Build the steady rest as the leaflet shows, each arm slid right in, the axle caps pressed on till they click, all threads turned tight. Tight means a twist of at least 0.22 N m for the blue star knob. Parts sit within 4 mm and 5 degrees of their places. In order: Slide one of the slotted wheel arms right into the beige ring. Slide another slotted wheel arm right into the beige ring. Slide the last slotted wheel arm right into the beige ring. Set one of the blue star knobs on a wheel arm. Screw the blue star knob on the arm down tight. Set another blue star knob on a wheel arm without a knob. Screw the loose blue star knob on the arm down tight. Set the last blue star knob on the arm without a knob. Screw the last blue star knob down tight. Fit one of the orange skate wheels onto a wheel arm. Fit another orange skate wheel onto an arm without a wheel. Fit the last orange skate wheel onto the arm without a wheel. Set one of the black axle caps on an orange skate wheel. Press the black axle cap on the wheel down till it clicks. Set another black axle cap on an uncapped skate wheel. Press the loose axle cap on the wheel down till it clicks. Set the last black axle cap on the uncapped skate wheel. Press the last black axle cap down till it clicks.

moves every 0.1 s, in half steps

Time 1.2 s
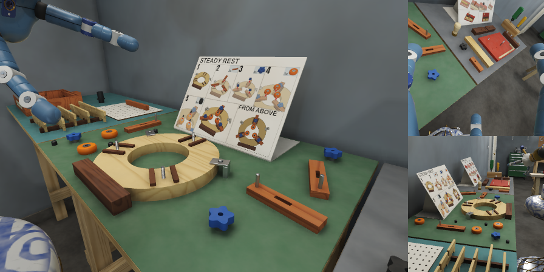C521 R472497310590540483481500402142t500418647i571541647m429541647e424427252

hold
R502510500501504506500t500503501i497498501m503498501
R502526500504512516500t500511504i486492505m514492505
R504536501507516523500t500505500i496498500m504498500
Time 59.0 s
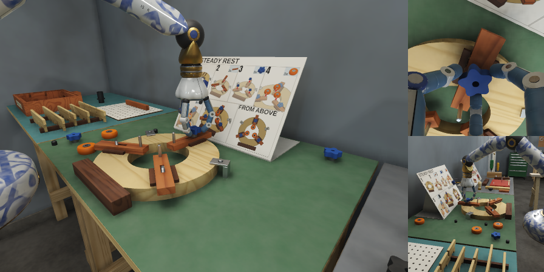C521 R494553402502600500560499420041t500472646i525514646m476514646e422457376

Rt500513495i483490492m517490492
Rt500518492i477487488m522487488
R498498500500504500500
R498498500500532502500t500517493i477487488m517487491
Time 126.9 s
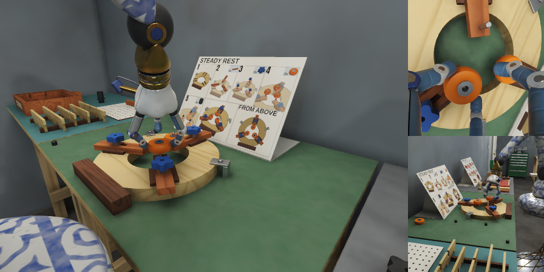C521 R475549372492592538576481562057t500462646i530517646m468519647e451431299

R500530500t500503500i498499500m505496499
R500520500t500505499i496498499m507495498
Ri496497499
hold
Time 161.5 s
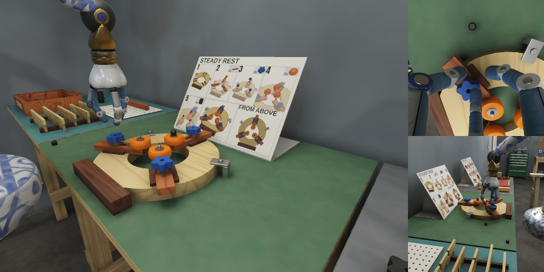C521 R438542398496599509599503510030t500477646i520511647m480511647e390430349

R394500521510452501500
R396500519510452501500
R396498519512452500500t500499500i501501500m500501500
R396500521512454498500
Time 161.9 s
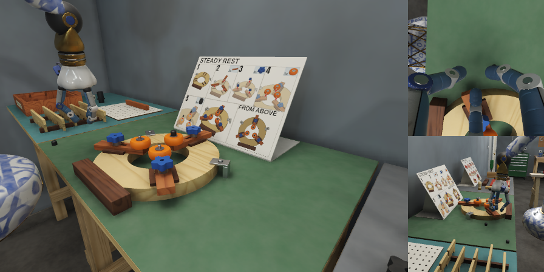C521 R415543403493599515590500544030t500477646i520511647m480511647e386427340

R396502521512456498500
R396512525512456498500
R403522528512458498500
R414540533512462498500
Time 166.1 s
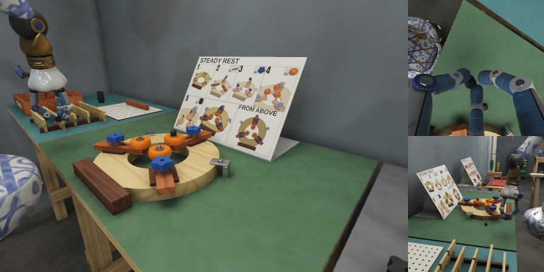C521 R394542410493597523576491565013t500483646i510506644m487509645e383426337

R596480452494546499500
R598488452493546497500
R598496454495548497500
R598500452495548497500
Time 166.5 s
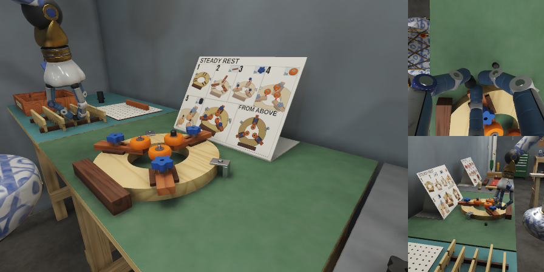C521 R415539399500598521593492536013t500483646i510506644m487508646e385426330

R598502452498550498500
R598502452498550498500
R600500451499548496500
R600500453499548496500
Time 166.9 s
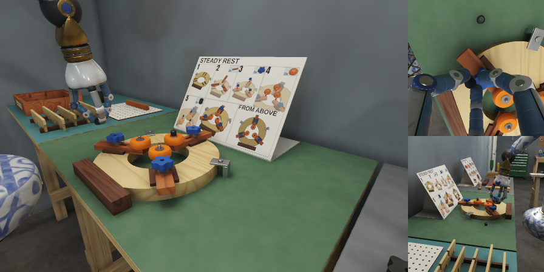C521 R435539389508598519600492502013t500483646i510506644m487508646e387426330

R598502454501548496500
R598502452503546495500
R600500451503544495500e516506540
R600502451503542495500
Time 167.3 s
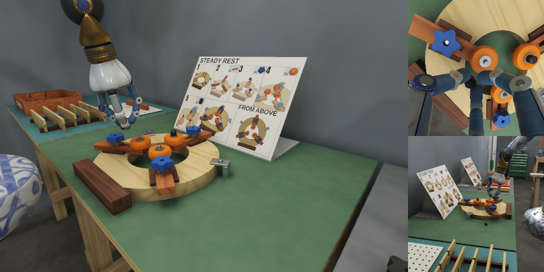C521 R456539378516597517594490468013t500483646i510506644m487508646e391427336

R599504456503538495500
R593510456503536495500i500499500m503496498
R568524468503528495500
R540534482503518495500
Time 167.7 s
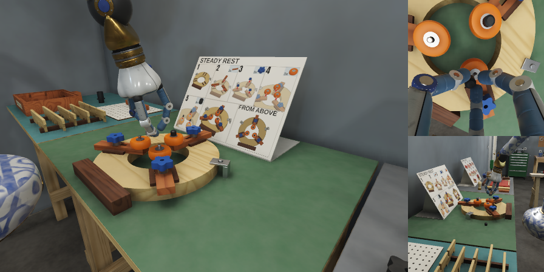C521 R474542369521597515583490446013t500483646i510506644m487508645e398430347

R517524492502510498500
hold
hold
R500500500500500498500
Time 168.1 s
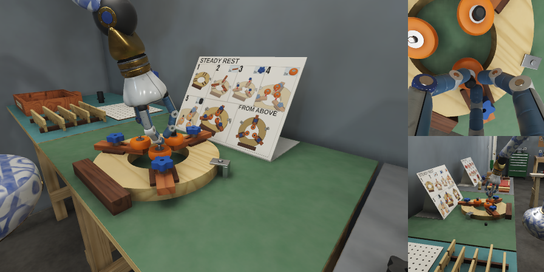C521 R476545368523596515581490442013t500483646i510505644m487508645e400431349

hold
hold
R500502500497500496500
R500504500495500495500
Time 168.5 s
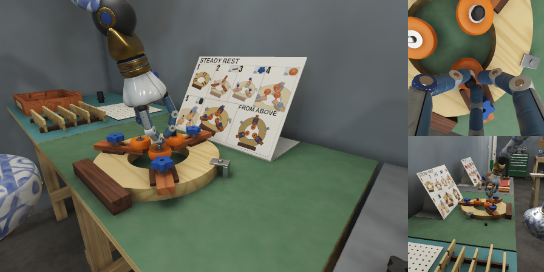C521 R477545368524596514581489442013t500483646i510505644m487508645e400431349

R500506500
R500510500498500498500
R500512500
R500510500
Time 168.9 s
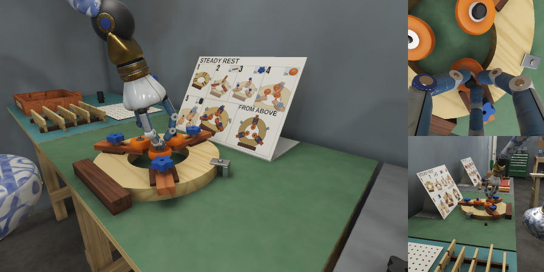C521 R477547368526596512580485442013t500483646i510505644m487508645e400432350

R500506500
hold
hold
hold
Rt500501500m501498499
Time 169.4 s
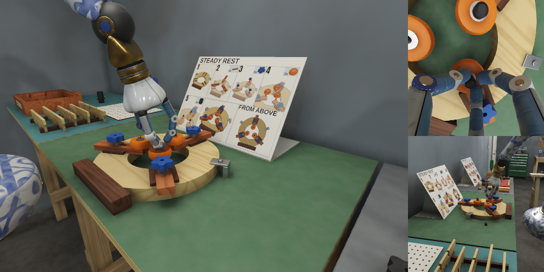C521 R477548368526596512580485442013t500483646i510505644m487508645e401432351

Rt500501500m501500500
Rt500499500i501501500m499501500
Rt500498500i502501500m498501500
Rt500497500i503502500m497501500
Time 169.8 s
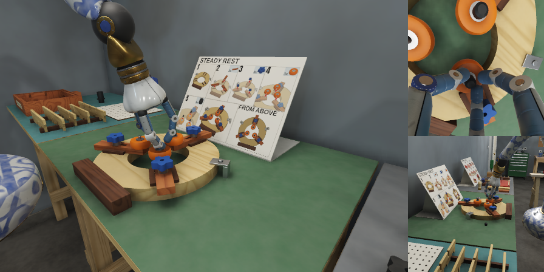C521 R477548368526596512580485442015t500482646i511506644m487509646e401432351

Rt500497500i503502500m497501500
Rt500495500i508505501m494503500
Ri508505502m494502501
Ri507504502m495502501
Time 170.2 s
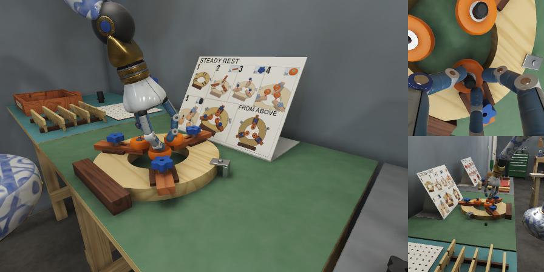C521 R477548368526596512580485442027t500477646i517510645m482511646e401432351

hold
R500494500i502501501
R500486500498500502500
R498484500497500508500i499500500m501499500
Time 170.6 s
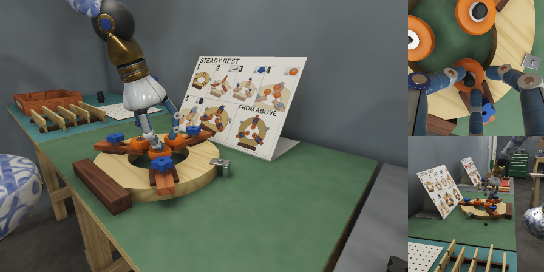C521 R477547368526596512580486442032t500476646i521512646m479512646e400432350

R498490498492500515500t500504499i495497498m506497498
R498494498489500520500t500504500i497498500m504498500
R498494498489500522500t500501500i500500501m500500501
R498494498489500524500t500501499i497499499m502498499
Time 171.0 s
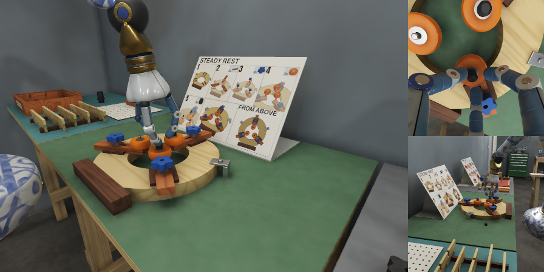C521 R476545368513599505582492443025t500479646i518510646m482510646e402434355

R500496498489500522500t500501501i499500501m501499501
R498498500492498517500t500500501i499499499m501499499
Rt500503499i496497498m504498498
R500500500498500502500t500501500i499499500m501500500
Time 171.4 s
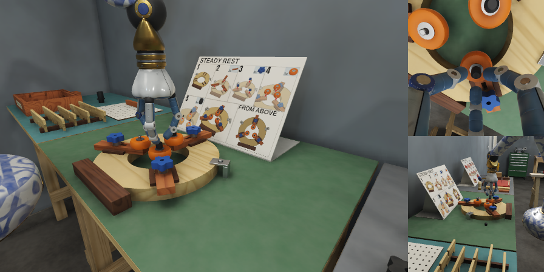C521 R475544367501600500583499444023t500479646i516509646m484509646e406437359

Rt500502500i499500500m501500500
Rt500504499i496498499m504498499
Rt500503501i498499501m502499501
Rt500504501i498499501m502499501
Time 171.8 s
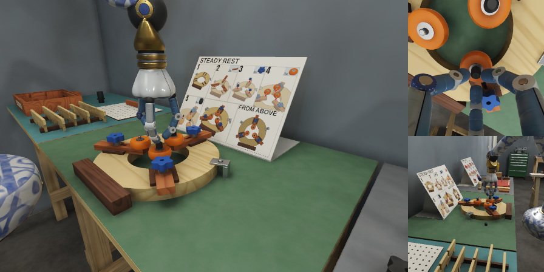C521 R475544367501600499582499443015t500483645i513508645m487508645e406437360

Ri499499501m501499501
Rt500505500i497498500m503498500
Rt500506499i496498500m504498500
Rt500506500
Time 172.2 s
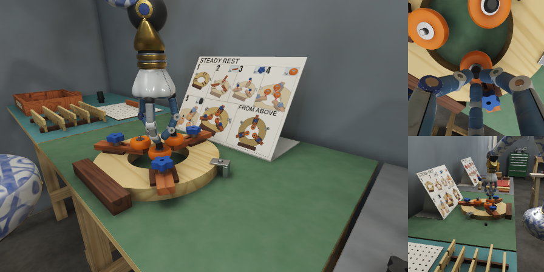C521 R475544368501600499582499443009t500488647i511506646m489507646e406437360

Rt500505500i496498500m504498500
Rt500504500i496498500m504498500
Rt500505500i496498500m504497500
R500502500i496497500m504497500
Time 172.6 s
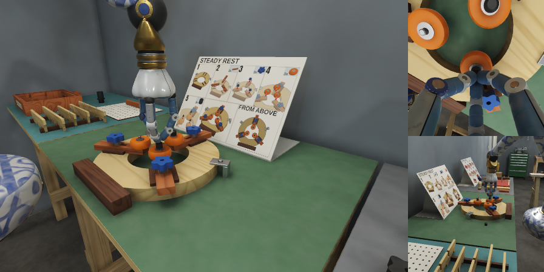C521 R475544368501600499582499443001t500493647i508505647m492505647e406437360

R500508500t500502499i498499499m502499499
R500512500t500505497i494496497m506496497
R500512500t500506497
R500514500t500508496i491494495m509494495
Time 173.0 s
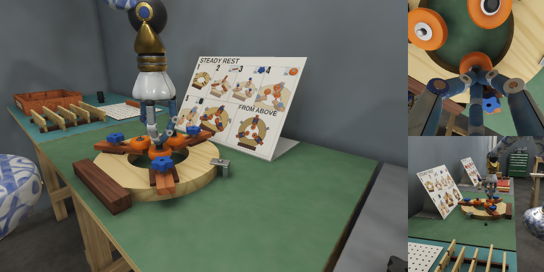C521 R475546367501600499582499443000t500494647i507505647m493505647e406438360

R500516500
hold
hold
R500508500
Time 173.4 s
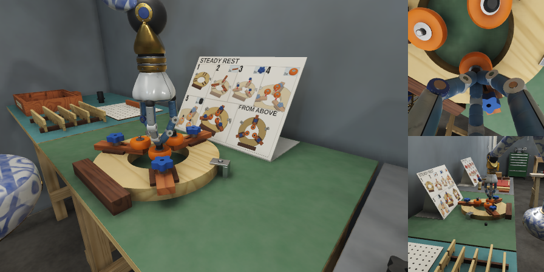C521 R475546367501600500582499443000t500494647i507505647m493504647e407438360

R500496500
R500492500t500506497i493495496m507496496
Rt500497499i501500498m500500498
Rt500489500i508504500m492504500
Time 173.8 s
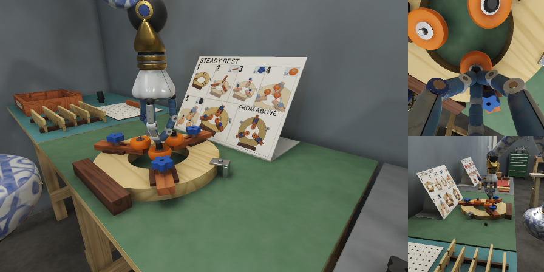C521 R475545367501600499582499443000t500493647i507504647m493504647e406438360

R500498500t500486500i511506500m489506500
hold
hold
hold
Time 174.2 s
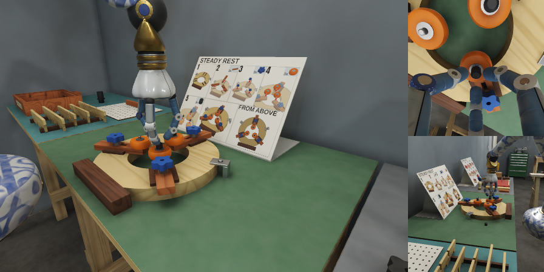C521 R475545367501600499582499443024t500480647i517510647m483510647e406437360

hold
R500504500
R500514500
R500520500
R500520500
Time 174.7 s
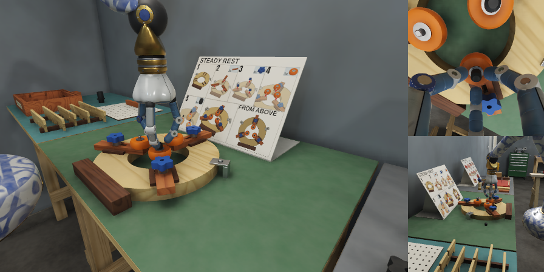C521 R475547367501600499582499443025t500479647i518510647m482510647e407438361

R500514500
hold
R500502500
Rt500503500i497498500m503498500
Rt500506500i495497500m505497500
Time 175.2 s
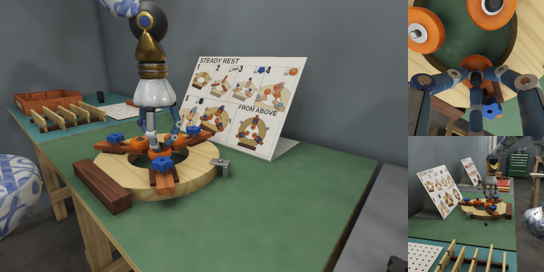C521 R475549367501600499582499443024t500480647i517510647m483510647e408439361

hold
Rt500502499i498499499m502499499
Rt500505498i493496497m506496497
Rt500508496i490494495m510494495
Rt500509496i489493494m511494494
